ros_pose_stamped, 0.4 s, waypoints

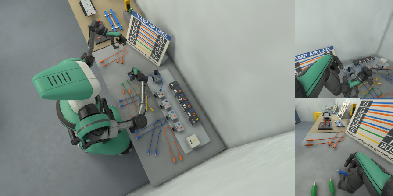R 423 184 26, -44 25 -86, 50 86 -1, 15, tips 17 26 106, 17 68 107, 6 44 75, -10 40 66, -21 39 59. L 409 258 326, 9 -70 -71, -98 8 -20, 13, tips 17 -27 106, 17 -67 108, 7 -43 74, -10 -41 66, -22 -39 60. Base. Camera 222 -551 1425, 16 33 -93, 90 -43 0
right_pose: {position: {x: 0.4233, y: 0.1838, z: 0.0258}, orientation: {x: -0.252, y: -0.931, z: -0.065, w: 0.254}}
right_gripper: {position: 0.0147}
right_thumb: {thumb_x: 0.0168, thumb_y: 0.0261, thumb_z: 0.1063}
right_index: {index_x: 0.0173, index_y: 0.0679, index_z: 0.1075}
right_middle: {middle_x: 0.0065, middle_y: 0.0437, middle_z: 0.0747}
right_ring: {ring_x: -0.0097, ring_y: 0.0400, ring_z: 0.0659}
right_little: {little_x: -0.0211, little_y: 0.0388, little_z: 0.0593}
left_pose: {position: {x: 0.4087, y: 0.2578, z: 0.3261}, orientation: {x: 0.596, y: -0.706, z: 0.320, w: 0.208}}
left_gripper: {position: 0.0126}
left_thumb: {thumb_x: 0.0170, thumb_y: -0.0273, thumb_z: 0.1062}
left_index: {index_x: 0.0173, index_y: -0.0666, index_z: 0.1077}
left_middle: {middle_x: 0.0067, middle_y: -0.0433, middle_z: 0.0744}
left_ring: {ring_x: -0.0096, ring_y: -0.0406, ring_z: 0.0658}
left_little: {little_x: -0.0217, little_y: -0.0387, little_z: 0.0596}
base: {forward: 0.0000, left: 0.0000, turn_left: 0.000}

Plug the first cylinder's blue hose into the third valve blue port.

right_pose: {position: {x: 0.4318, y: 0.1907, z: 0.0008}, orientation: {x: -0.256, y: -0.932, z: -0.070, w: 0.248}}
right_gripper: {position: 0.0152}
right_thumb: {thumb_x: 0.0168, thumb_y: 0.0260, thumb_z: 0.1064}
right_index: {index_x: 0.0171, index_y: 0.0674, index_z: 0.1076}
right_middle: {middle_x: 0.0065, middle_y: 0.0437, middle_z: 0.0748}
right_ring: {ring_x: -0.0097, ring_y: 0.0401, ring_z: 0.0658}
right_little: {little_x: -0.0209, little_y: 0.0388, little_z: 0.0593}
left_pose: {position: {x: 0.4086, y: 0.2577, z: 0.3261}, orientation: {x: 0.597, y: -0.706, z: 0.320, w: 0.208}}
left_gripper: {position: 0.0131}
left_thumb: {thumb_x: 0.0169, thumb_y: -0.0268, thumb_z: 0.1062}
left_index: {index_x: 0.0170, index_y: -0.0668, index_z: 0.1076}
left_middle: {middle_x: 0.0067, middle_y: -0.0433, middle_z: 0.0737}
left_ring: {ring_x: -0.0097, ring_y: -0.0405, ring_z: 0.0656}
left_little: {little_x: -0.0215, little_y: -0.0387, little_z: 0.0596}
base: {forward: 0.0000, left: 0.0001, turn_left: 0.000}
